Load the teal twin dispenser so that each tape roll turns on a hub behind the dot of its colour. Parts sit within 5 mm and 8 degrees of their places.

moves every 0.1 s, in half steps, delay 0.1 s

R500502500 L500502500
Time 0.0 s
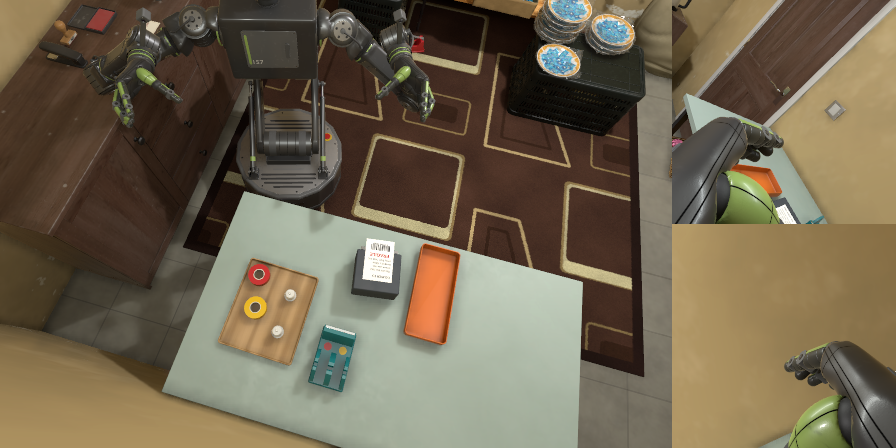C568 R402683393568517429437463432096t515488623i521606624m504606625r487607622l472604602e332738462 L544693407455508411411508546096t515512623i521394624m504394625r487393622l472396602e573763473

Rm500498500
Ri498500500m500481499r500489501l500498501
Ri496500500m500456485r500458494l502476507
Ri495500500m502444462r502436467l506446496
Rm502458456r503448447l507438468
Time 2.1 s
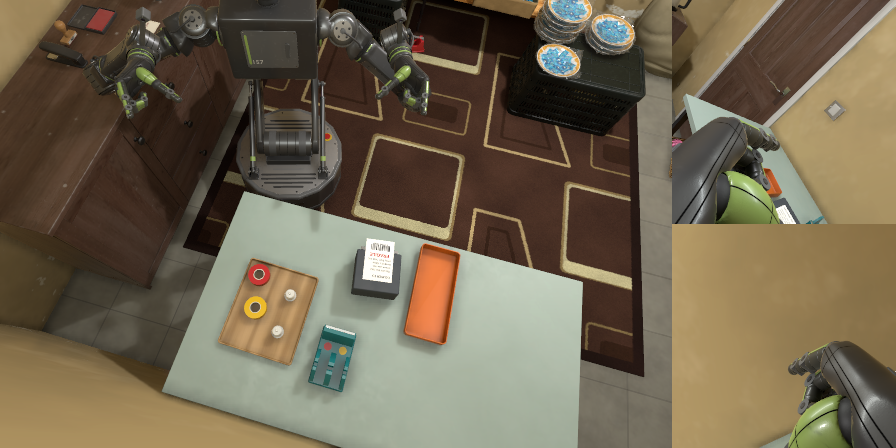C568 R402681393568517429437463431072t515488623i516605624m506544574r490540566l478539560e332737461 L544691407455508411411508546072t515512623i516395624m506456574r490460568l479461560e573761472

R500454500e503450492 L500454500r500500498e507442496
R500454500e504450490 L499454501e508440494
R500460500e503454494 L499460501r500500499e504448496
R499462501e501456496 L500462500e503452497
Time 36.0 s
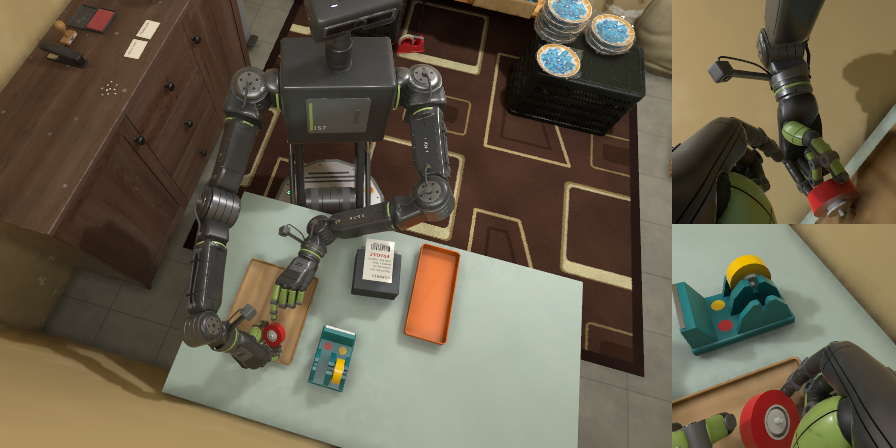C568 R467757275531585542552521417037t514507625i515574625m506545563r489542556l478542551e433722348 L474748292483558420545576546048t515497625i515410626m507457574r490459565l478461560e562707350

hold
hold
L500506497t500496500i500504500
L500510492499500501500
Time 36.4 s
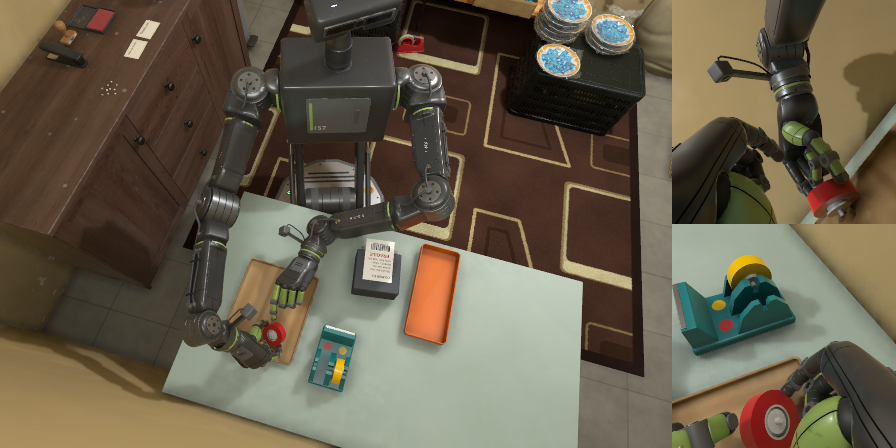C568 R467757275531585542552521417037t514507625i515574625m506545563r489542556l478542551e433722349 L474748291483558420545576546048t515496625i515410626m507457574r490459565l478461560e562708350

L497518486499500504500t500496500i500504500
L496524479t500496500i500504500
L496526473t500496500i500504500
L496526470497500503500i500504500e489536503
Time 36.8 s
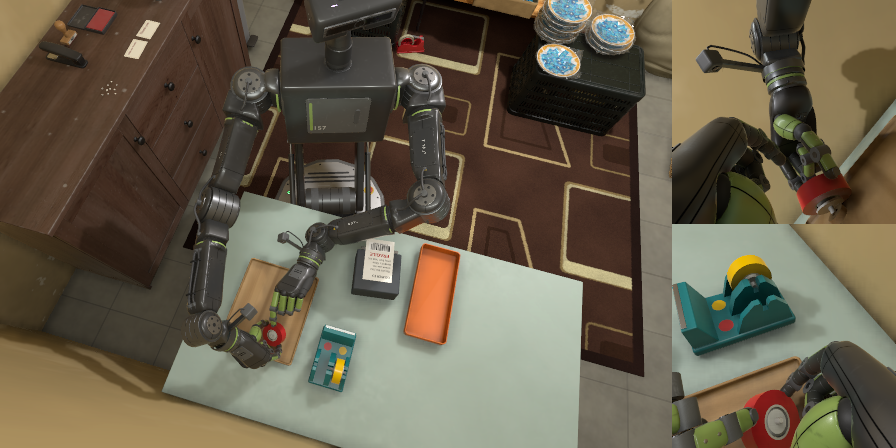C568 R467757275531585542552521417037t514507625i515574625m506545563r489542556l478542551e433722349 L472753286482557420543577546040t515491625i515416626m507457574r490459565l478461560e560712350

Rt500522498r500501500 L496524476t500497500i500504500e496536504
L497518480t500497500i500505500
L499510484t500497500i500505500
L499508490t500497500i500505500
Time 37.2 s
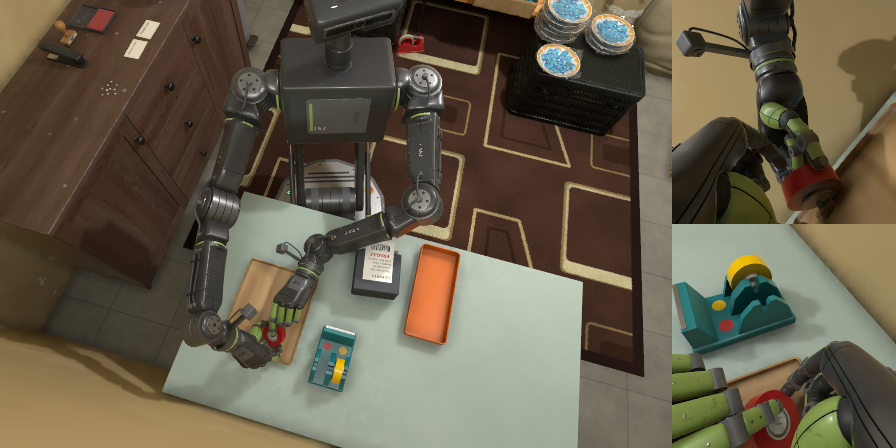C568 R467757275531585542552521417037t513507625i515574625m506545563r490543556l478542551e433723348 L471757281482556419543578545033t515488625i515421626m507457574r490459566l478461560e558718351

Lt500496500i500505500
L500504500t500496500i500505500
L501502501t500496500i500506500
Lt500496500i500506500
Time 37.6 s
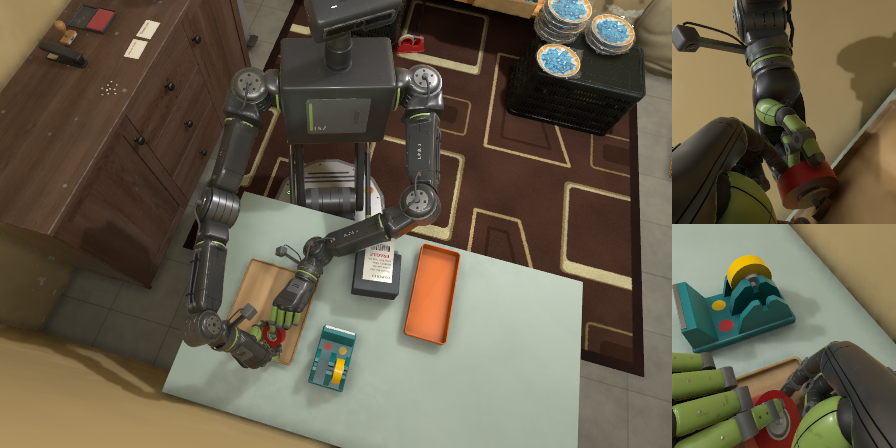C568 R467757275531585542552521417037t513507625i515574625m506545563r490543556l478542551e433723348 L471757281481556419543578545026t515483625i515428626m507457574r490459566l478461560e558719351

Lt500496500i500506500
Lt500495500i500506500
Rt503522498 Lt500495500i500506500
Lt500495500i500506500
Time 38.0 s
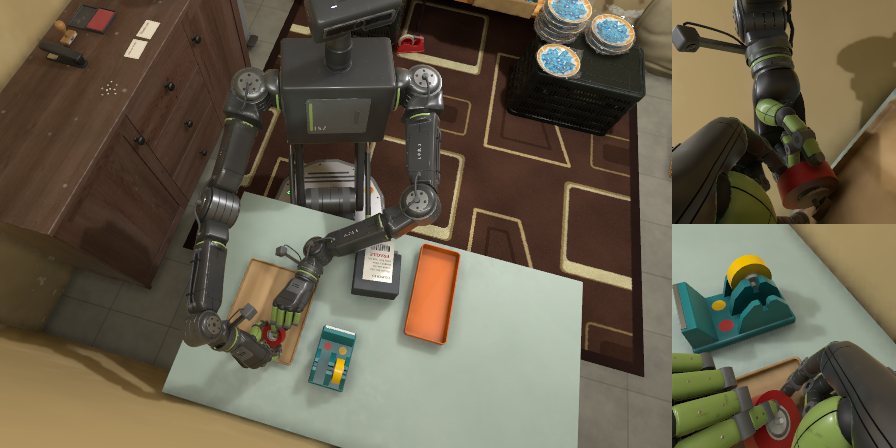C568 R467757275531585542552521417037t513507625i515574625m506545563r490543556l478542551e433723348 L471757281482556419543579545017t515478625i515435626m507457574r490459566l478461560e558719351

Lt500495500i500506500
Lt500495500i500501500
Lt500495500i500500499
Lt500495500
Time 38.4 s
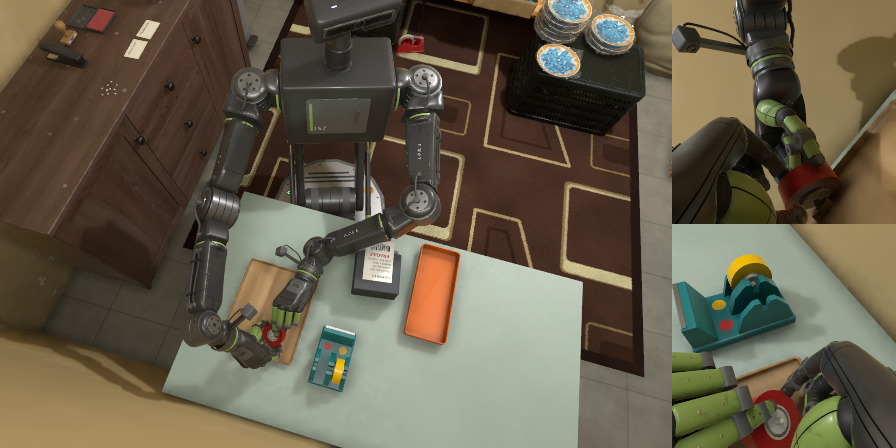C568 R467757275531585542552521417037t514507625i515574625m506545563r490543556l478542551e433723348 L471757281482556419543579545010t515472625i515437626m507456574r490459566l478461560e558719351

Lt500495500
Lt500494500
Lt500498499i500503499
Lt501493498i501509498m500500498r500500499l501499498
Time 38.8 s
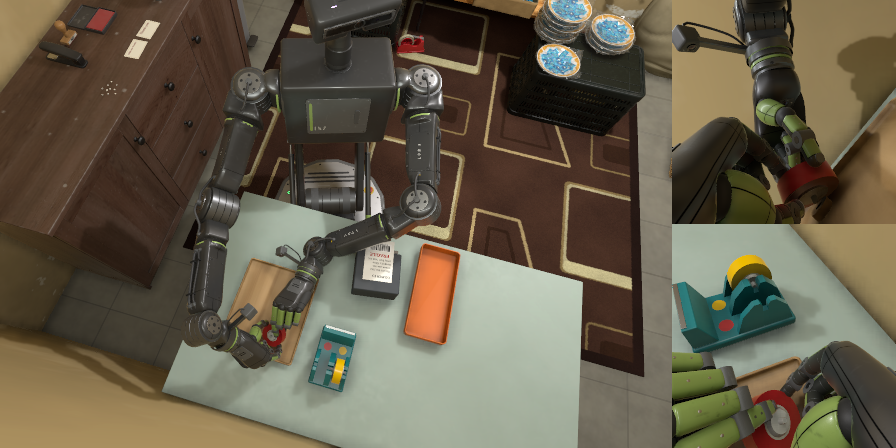C568 R467757275531585542552521417037t514507625i515574625m506545563r490543556l478542551e433723348 L471757281482556419543578545006t515468625i515436625m507456574r490459566l478461560e558719351

Rt501516499i502485497 Lt501488496i502515496m500500497r500500497
Rt500506500i500495499 Lt502485495i503516495m500500497l501500497
Rt500499500i500501500 Lt502485495i503516495m500500497r500500497l501500497
Rt500497500i500503500 Lt501491497i501509497m500500497r500500497
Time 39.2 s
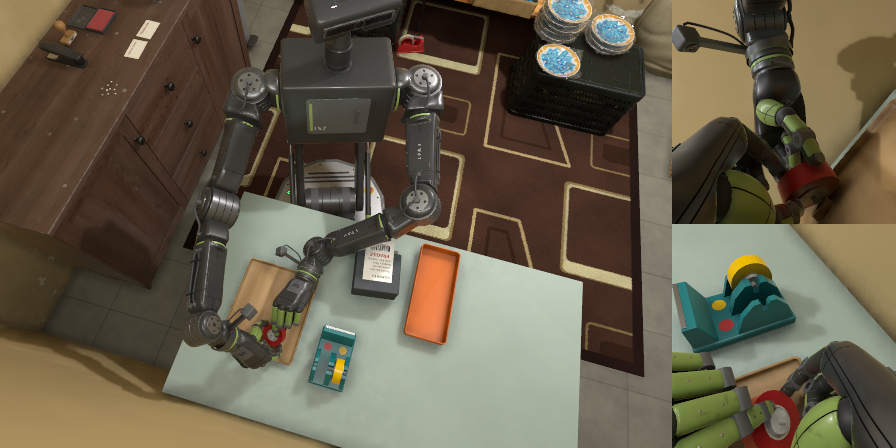C568 R467757275531585542552521417039t514506625i514575625m506545563r490543556l478542551e433723348 L471757281482556419543579545005t515467624i516438625m507456571r490459563l479461557e558719351

Rt500495500i500505500 Lt501492498m500500497l500500498
Rt501484499i501524500m500499505r500498503l501498502 Lm500500497r500500497l500500498
Rt501486499i500521500m500500506r500499503l501498506 Lt501491498m500500497l500500498
Rt501494499i501514499m500500506r500498507l500499504
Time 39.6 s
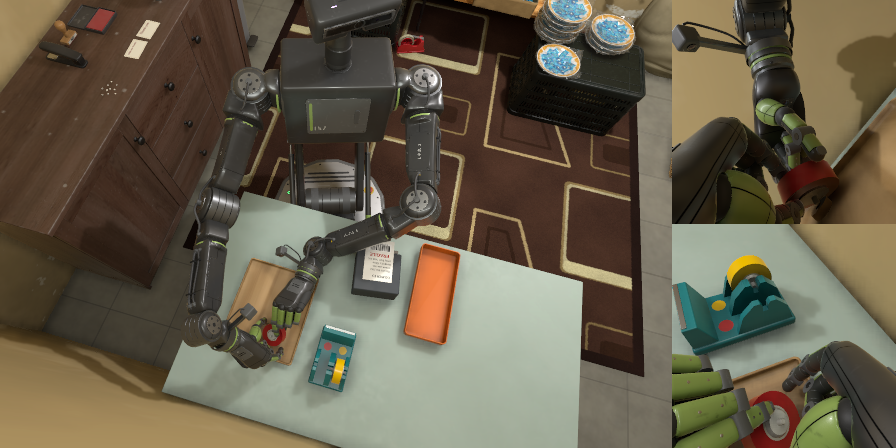C568 R467757275531585542552521417062t514492624i515595626m506544567r490541559l479540553e433723348 L471757281482556419543579545006t515468624i515439625m507456567r490460559l479461554e558719351

Rt500504500m500500506l500499503 Lt501490497m500500497r500499497l500499498
R499498501t500505501m500499505r500500504l500500502
R496492499r500500502
R490480496m500500502r500500502l501500502 L501498501m500499498r500499499l500499499
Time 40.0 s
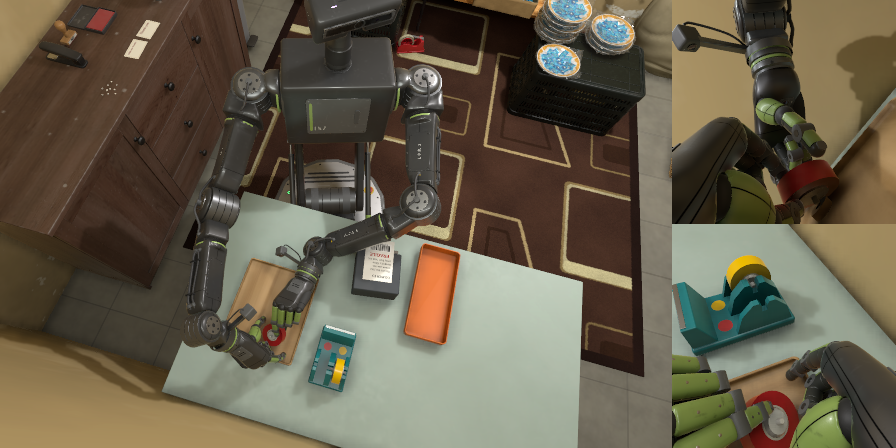C568 R466757275532585542552521417060t514496625i515597625m506543573r490541564l478539557e434721348 L471757281482556419543579545005t515468624i515439625m507456564r490459557l478460552e558719351

R484470496 L503496503
R475460503496500504500l500500502 L501486504
R466450514491500508500r500500501 L503474506r499499499l500499499
R456444532487500510500l500500501 L506460506500502497500e511460494
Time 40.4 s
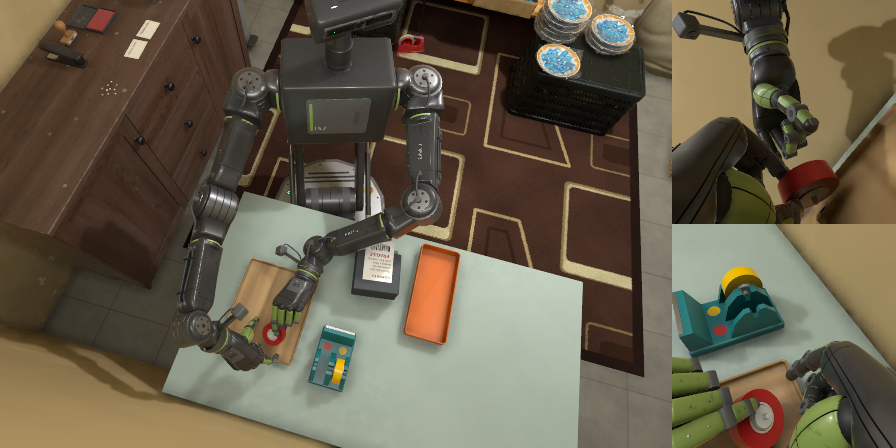C568 R461748274529587539551520417059t515496625i515597625m506544574r490541566l478539559e430718348 L471754281481556419542579545006t515468624i515439625m507455563r490458556l478459551e559717351

R456444547486500511500 L510454501499506493500
R459448549487500513500 L517452494497512486500
R467454544490500513500 L523456489497516480500
R477468531493500507500 L528460483496520476500t501489497i501510497
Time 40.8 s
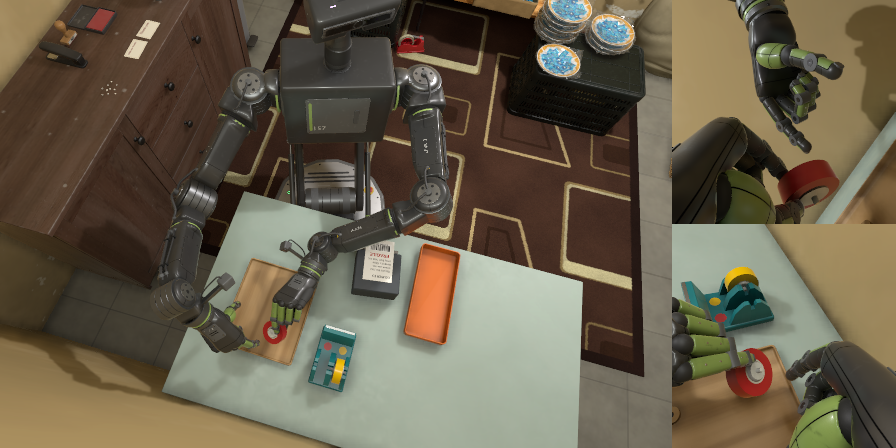C568 R451737283521593530549516415059t515496625i515597625m506544574r490541566l478539559e416723355 L474744280481557420554574540006t515468624i515439625m507455563r489457556l478458551e564707350

R486482520496498504500 L530468479496522473500t501490498i501509498e530438504
R493492513 L531472477496524470500t502488497i502511497e527438507
R500496506 L530476479496524470500t502489497i502510497e521448507
L530480479494524472500t501487496i502513496
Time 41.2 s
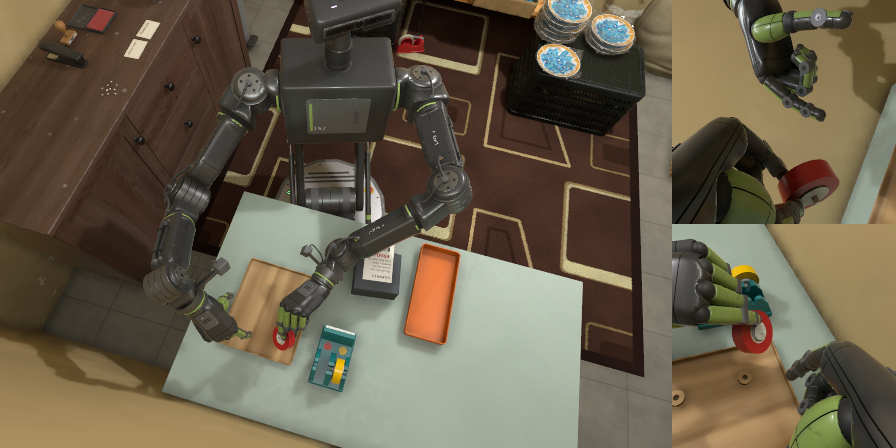C568 R449735286519594528550516415059t515496625i515597625m506544574r490541566l478539559e413723356 L480738275480559421574562527006t515468624i516438625m507455563r489457556l478458551e571695351

L530482479494524472500t501490497i501510497
L533486479496524470500t501488496i502512496
L530486479496524470500t501490497i502510497r500499500
L530488479494522472500t501488496i502512496
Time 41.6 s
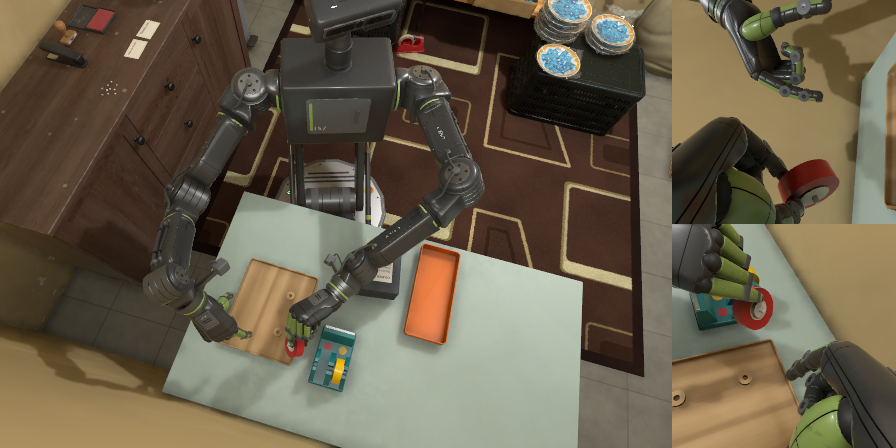C568 R449734286519594528550516415059t515496625i515597625m506544574r490541566l478539559e414723356 L486735270479560423589544510006t515468624i516439625m507455563r489457556l478458551e575692353

L530490479494522472500t502485495i502514495
L531494480497524472500t502483494i502516494
L533496479497524472500t502481494i503518493
L531502480494524472500t502479493i503520492
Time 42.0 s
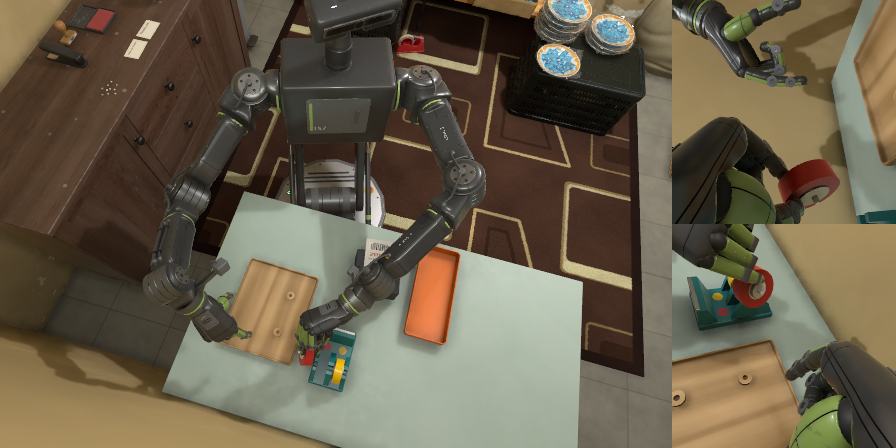C568 R449734286519594528550516415059t515496625i515597625m506544574r490541566l478539559e414723356 L492733265479562425597524492005t515467624i516439625m507455563r490457556l478458551e576695352

L528506480494524472500
L525510483496520473500
L521510487497518477500t501486495i502514495
L517508492499512484500t501488496i502512496
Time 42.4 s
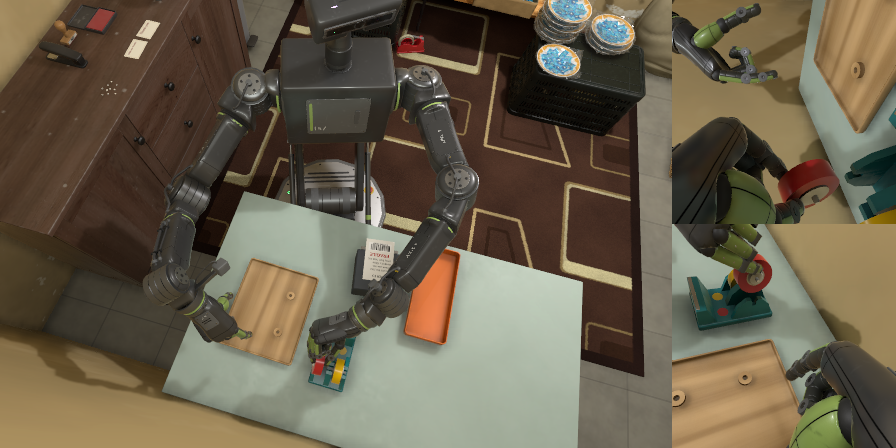C568 R449735286519594528550516415059t515496625i515597625m506544574r490541566l478539559e414723356 L497735261479564426597504476005t515467624i515439625m507455563r490457556l478458551e571698351

L511504494499508490500t501491497i501509497
L507502499
hold
hold
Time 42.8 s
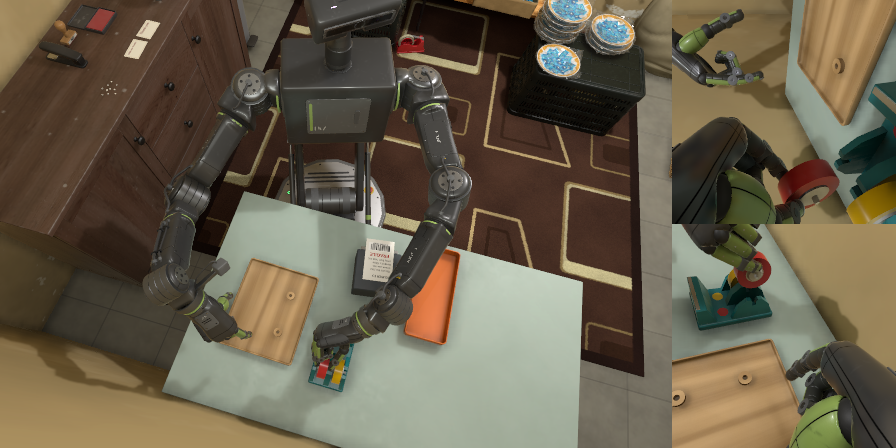C568 R449734286519594528550516415059t515496625i515597625m506544574r490541566l478539559e414723356 L499735260479564426596500473006t515468624i515439625m507455563r490457556l478458551e569698351

hold
L500504503499500499500
L499508504497500497500
L497514506494500497500
L497518506493500496500
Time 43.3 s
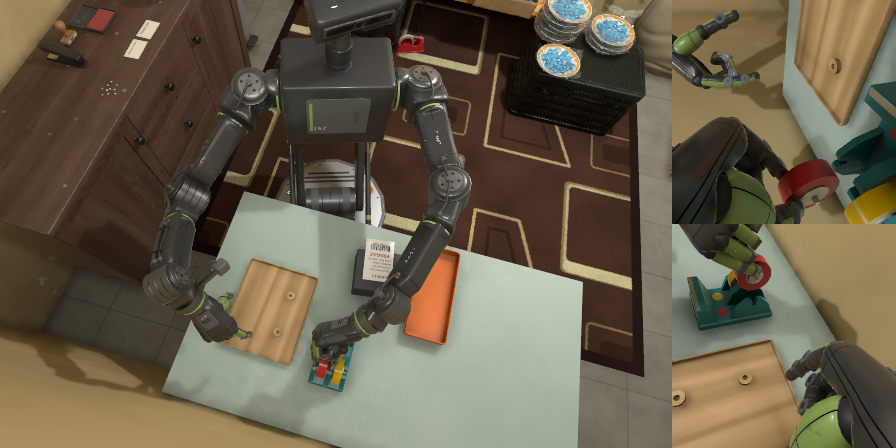C568 R449735286519594528550516415059t515496625i515597625m506544574r490541566l478539559e414723356 L498737260480563425596498473006t515468624i515439625m507455563r490457556l478458551e569698351

L499522504496502496500
L499522504497502497500
L501520504
L503518503
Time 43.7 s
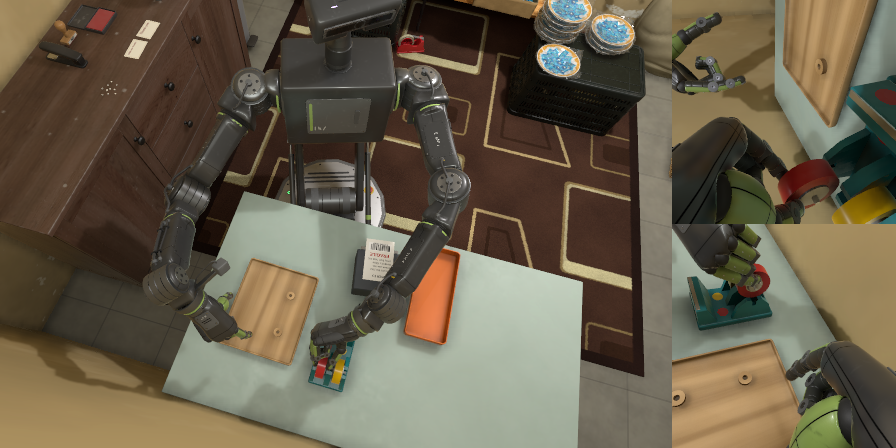C568 R449735286519594528550516415059t515496625i515597625m506544574r490541566l478539559e414723356 L497741260481562424596495472006t515468624i515439625m507455563r490457556l478458551e569700351

L504514501
L503514503
L503514503
L503514503
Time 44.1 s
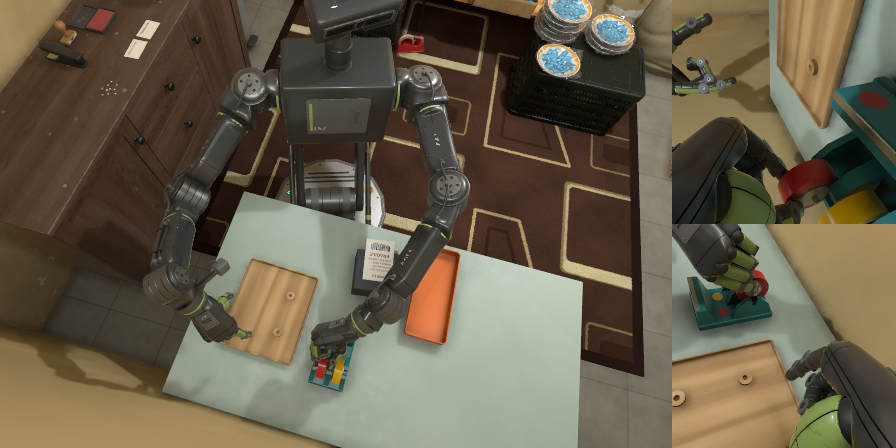C568 R449734286519594528550516415059t515496625i515597625m506544574r490541566l478539559e414723356 L498744260481562424596495472006t515468624i515439625m507455563r490457556l478458551e569702351

L503514503
L503516503
L503516503
L500514503
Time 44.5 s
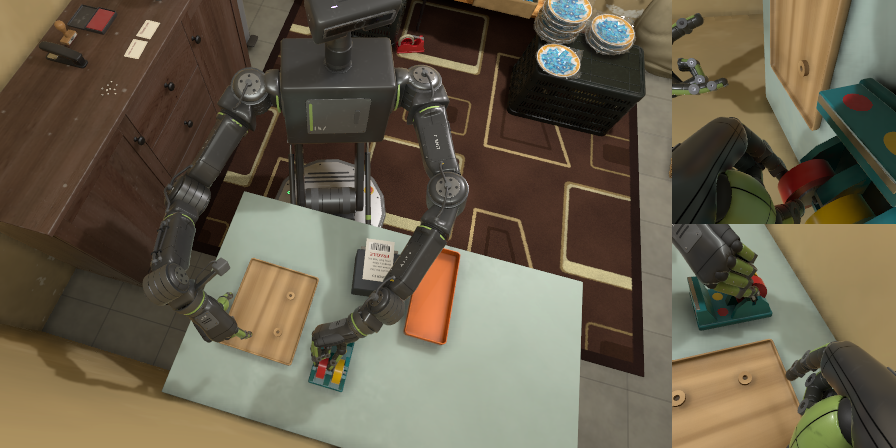C568 R449734286519594528550516415059t515496625i515597625m506544574r490541566l478539559e414723356 L498747260481562424596495472006t515468624i515439625m507455563r490457556l478458551e569704350

L500510503
L501506504
hold
L503502503
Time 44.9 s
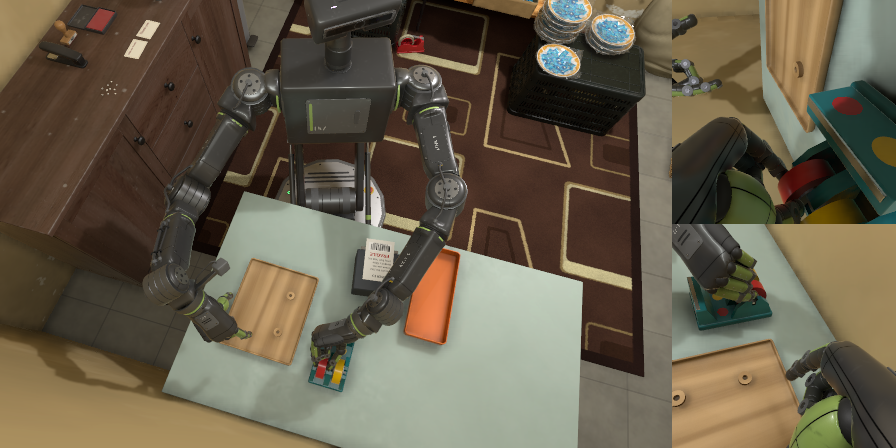C568 R449735286519594528550516415059t515496625i515597625m506544574r490541566l478539559e414723356 L498749260481562424596495472006t515468624i515439625m507455563r490457556l478458551e569705350

hold
hold
hold
hold
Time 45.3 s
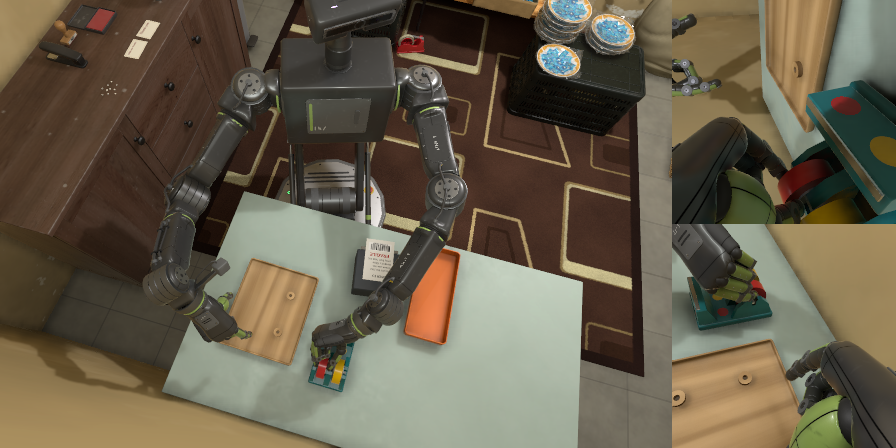C568 R449734286519594528550516415059t515496625i515597625m506544574r490541566l478539559e414723356 L498749260481562424596495472006t515468624i515439625m507455563r490457556l478458551e569705350

hold
hold
hold
hold
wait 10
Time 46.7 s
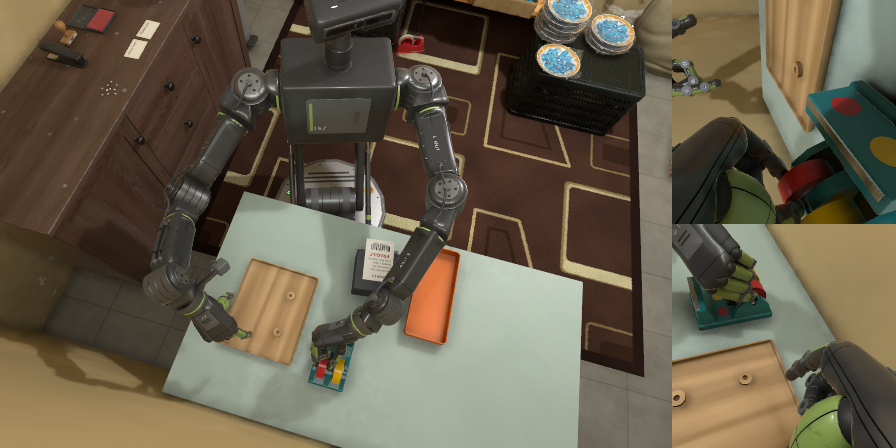C568 R449734286519594528550516415059t515496625i515597625m506544574r490541566l478539559e414723356 L498749260481562424596495472006t515468624i515439625m507455563r490457556l478458551e569705350

hold
hold
hold
hold
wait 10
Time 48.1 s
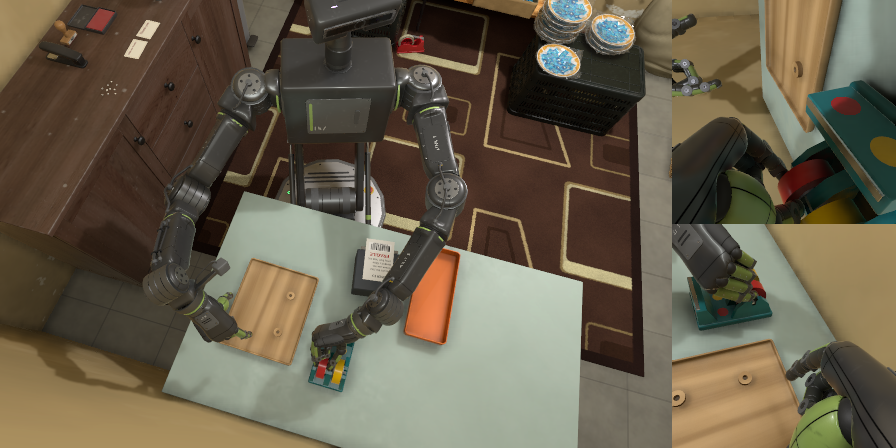C568 R449734286519594528550516415059t515496625i515597625m506544574r490541566l478539559e414723356 L498749260481562424596495472006t515468624i515439625m507455563r490457556l478458551e569705350

hold
hold
hold
hold
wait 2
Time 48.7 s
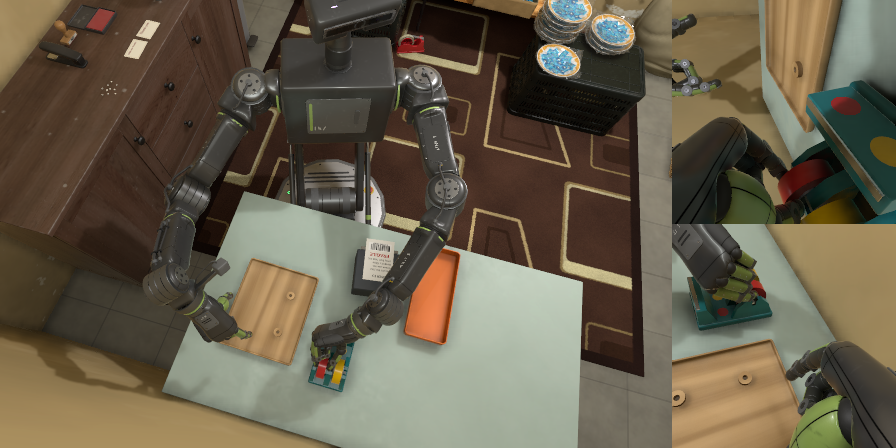C568 R449734286519594528550516415059t515496625i515597625m506544574r490541566l478539559e414723356 L498749260481562424596495472006t515468624i515439625m507455563r490457556l478458551e569705350

hold
hold
hold
hold
hold
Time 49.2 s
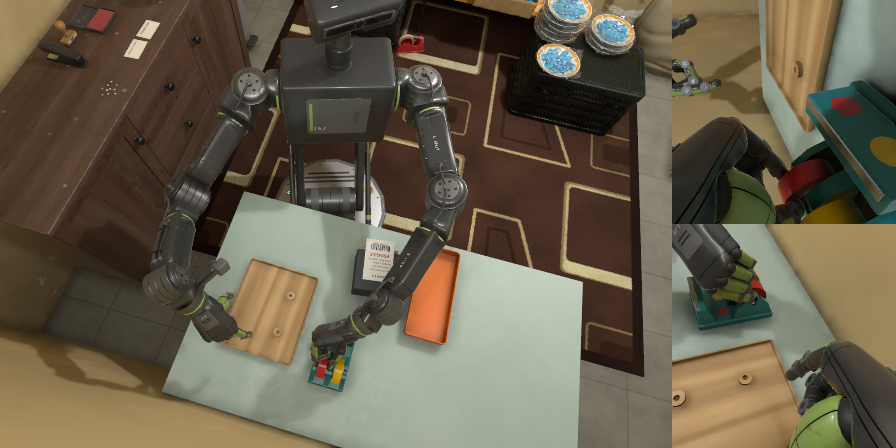C568 R449734286519594528550516415059t515496625i515597625m506544574r490541566l478539559e414723356 L498749260481562424596495472006t515468624i515439625m507455563r490457556l478458551e569705350

hold
hold
hold
hold
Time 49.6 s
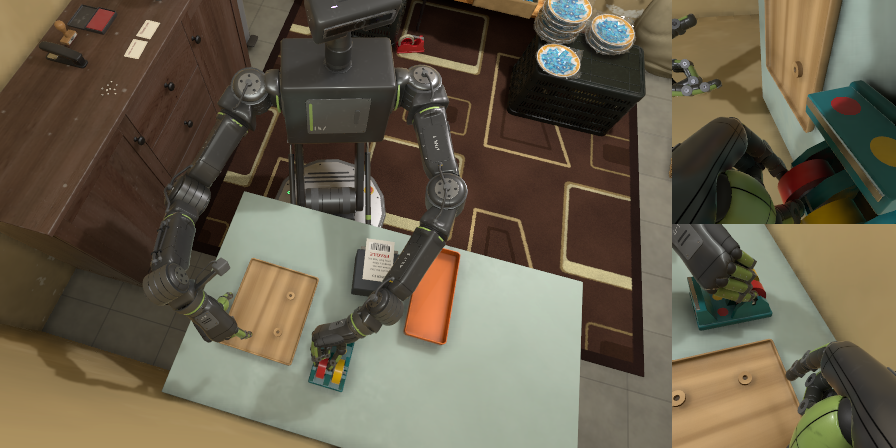C568 R449734286519594528550516415059t515496625i515597625m506544574r490541566l478539559e414723356 L498749260481562424596495472006t515468624i515439625m507455563r490457556l478458551e569705350

hold
hold
hold
hold
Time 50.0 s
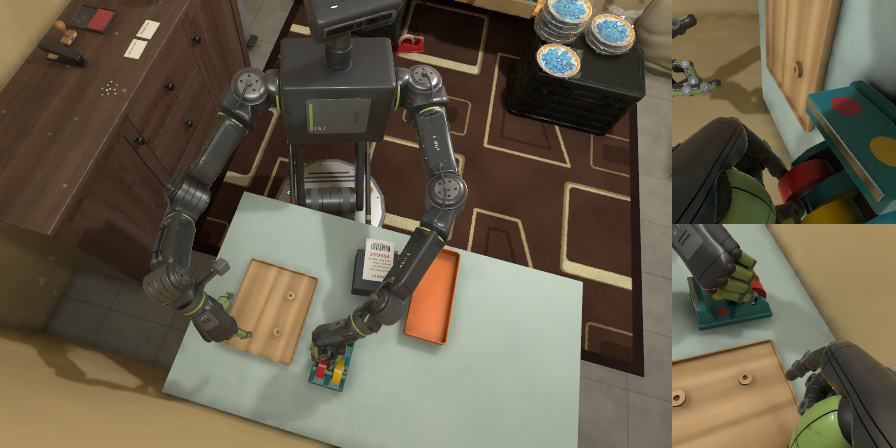C568 R449734286519594528550516415059t515496625i515597625m506544574r490541566l478539559e414723356 L498749260481562424596495472006t515468624i515439625m507455563r490457556l478458551e569705350

hold
hold
hold
hold
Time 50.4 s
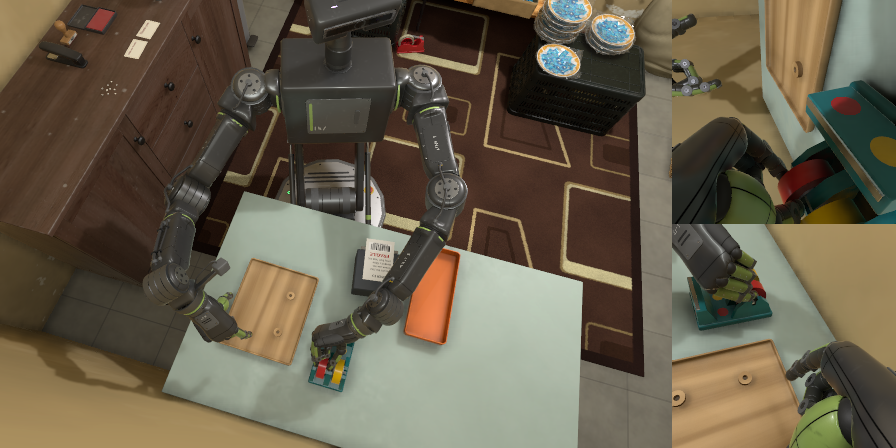C568 R449734286519594528550516415059t515496625i515597625m506544574r490541566l478539559e414723356 L498749260481562424596495472006t515468624i515439625m507455563r490457556l478458551e569705350

Lt500492498i501508498
Lt500497499i500503499
Lt500501500i500499500
Lt500503500i500497500
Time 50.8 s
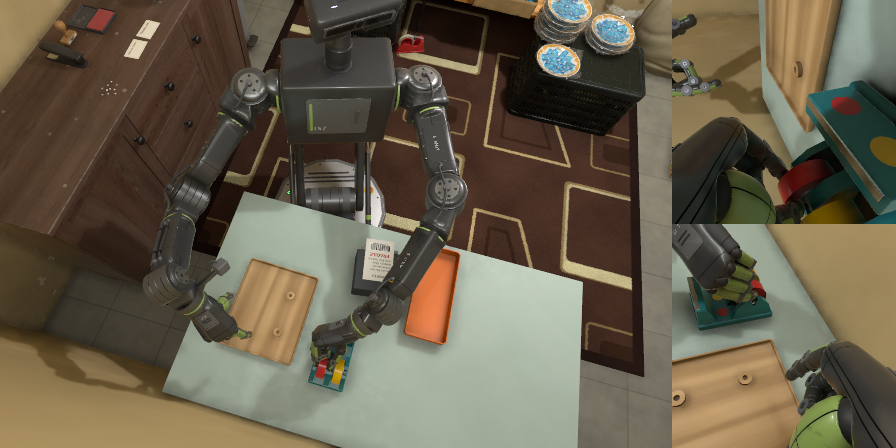C568 R449734286519594528550516415059t515496625i515597625m506544574r490541566l478539559e414723356 L498749260481562424596495472007t515469624i515438625m507455563r490457556l478458551e569705350

Lt500504500i500496500
hold
Lt501503500m500501502r500501502l500501501
Li500499500
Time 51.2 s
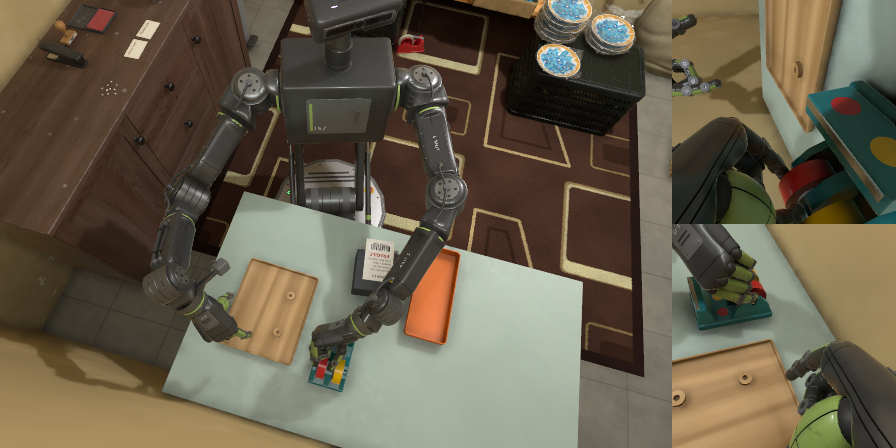C568 R449734286519594528550516415059t515496625i515597625m506544574r490541566l478539559e414723356 L498749260481562424596495472012t515472624i515434625m507455563r490457556l478458551e569705350

hold
L503500503t500502500m500500501l501500501
L503498503
L503490506
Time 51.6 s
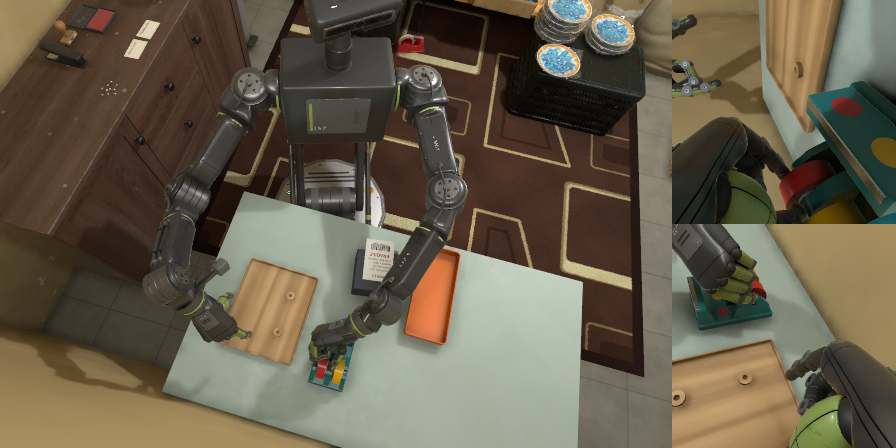C568 R449735286519594528550516415059t515496625i515597625m506544574r490541566l478539559e414723356 L498749260481562424596495472013t515473624i515433625m507456565r490458558l478459552e569705350

L504482507t500502500
L504472513t500501500m500500501r500500501l500500501
L504464518i500499500m500500505r500501504
L507452524m499500506r500501504l501503503
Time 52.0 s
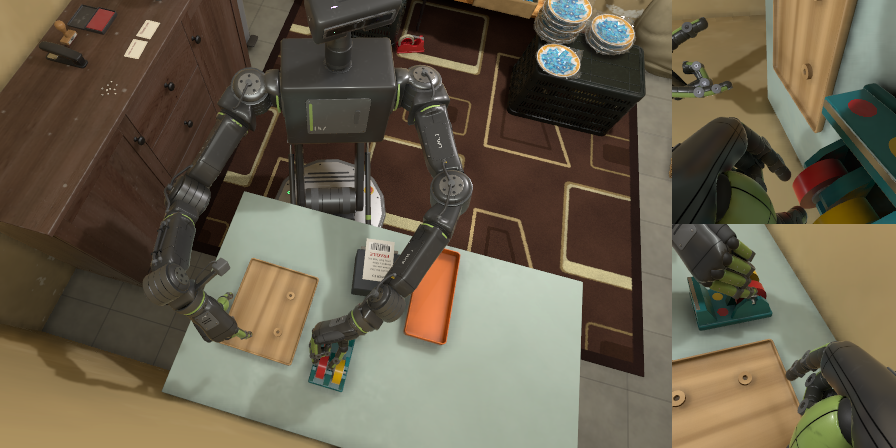C568 R449734286519594528550516415059t515496625i515597625m506544574r490541566l478539559e414723356 L498743262481562424596495472015t515475624i515433625m507456566r490458559l478459553e573700351

L508446531m499500506r500500504l501502504
L511440537m499500505r500500502l500501502
L511434542m500500502r500500502l500500502
L513436544m500500502r500500502l500500502
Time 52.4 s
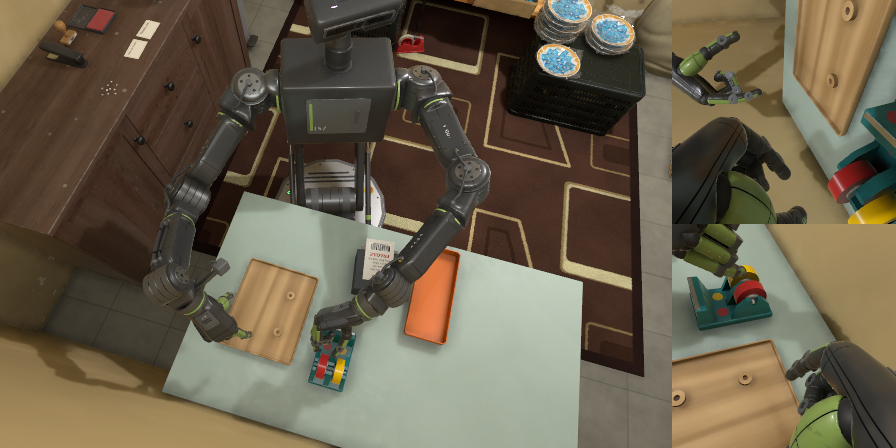C568 R449734286519594528550516415059t515496625i515597625m506544574r490541566l478539559e414723356 L500730269481562424596495472015t515475624i515432625m506457573r490458563l478461556e580688354

L511442540r500500502
L508458531500500500500l501500502
L506474523m500500501r500501501l501500502
L504488513
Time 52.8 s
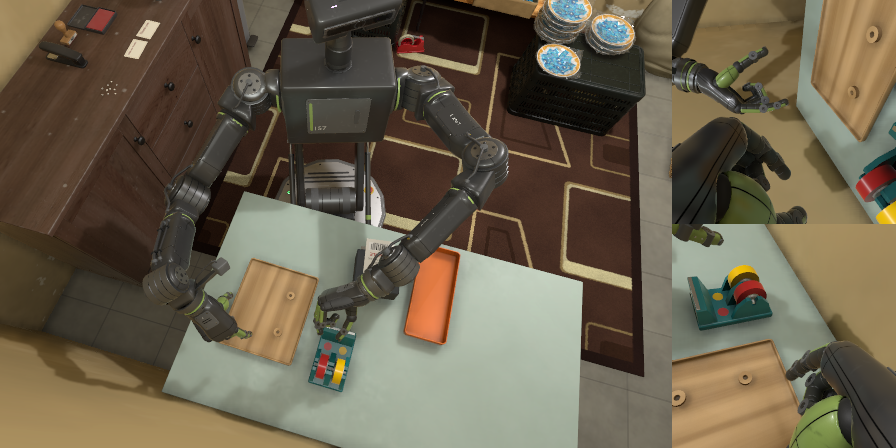C568 R449734286519594528550516415059t515496625i515597625m506544574r490541566l478539559e414723356 L502721276481562423596494472015t515475624i515432625m506457574r490459565l479461559e584680358

Lr500501501
hold
hold
hold
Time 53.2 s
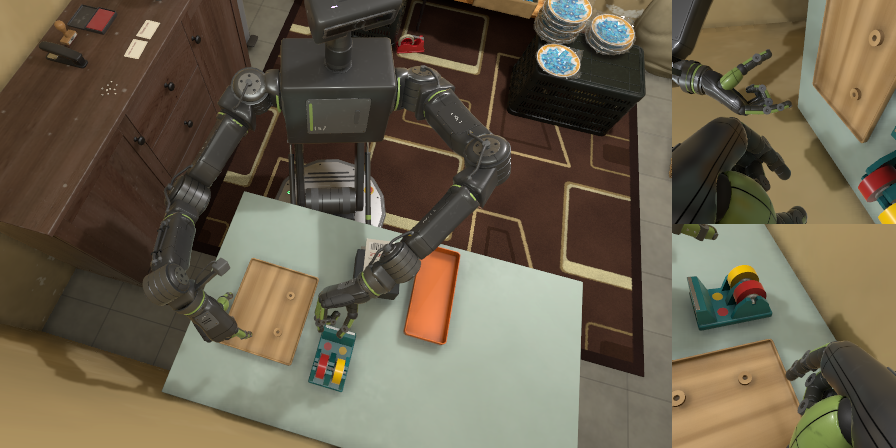C568 R449735286519594528550516415059t515496625i515597625m506544574r490541566l478539559e414723356 L502720276481562424596494472015t515475624i515432625m506457574r490460566l479461560e585679359

hold
hold
hold
hold
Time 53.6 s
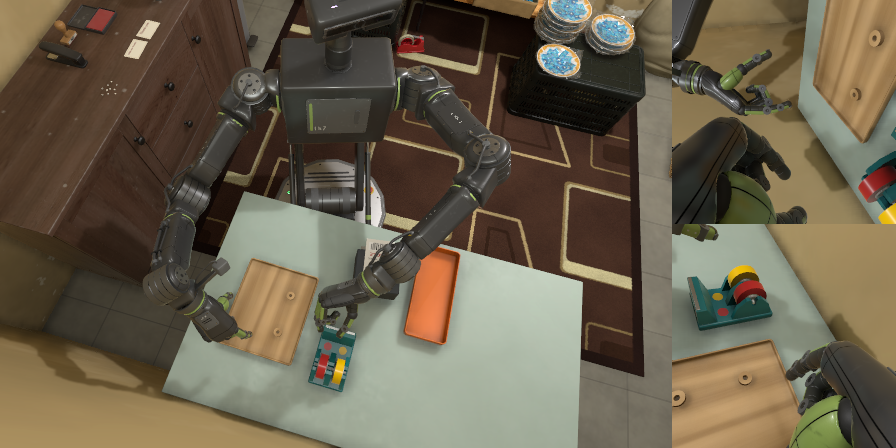C568 R449734286519594528550516415059t515496625i515597625m506544574r490541566l478539559e414723356 L502720276481562424596494472015t515475624i515432625m506457574r490460566l479461560e585679359

hold
hold
hold
hold
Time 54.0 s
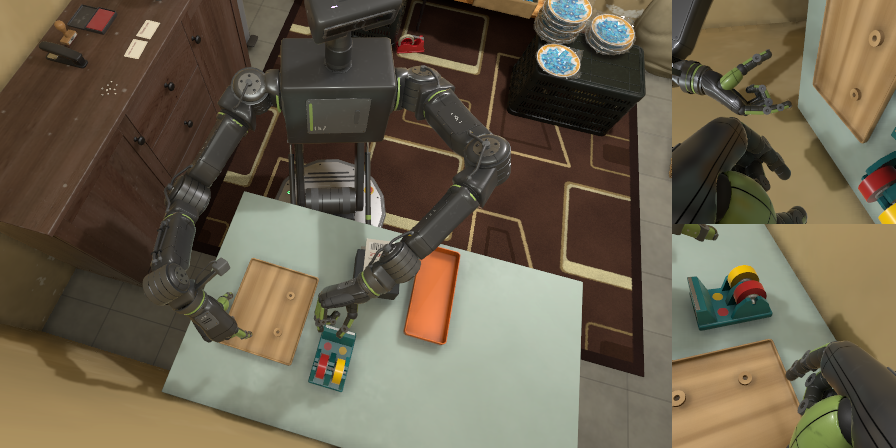C568 R449734286519594528550516415059t515496625i515597625m506544574r490541566l478539559e414723356 L502720276481562424596494472015t515475624i515432625m506457574r490460566l479461560e585679359

done
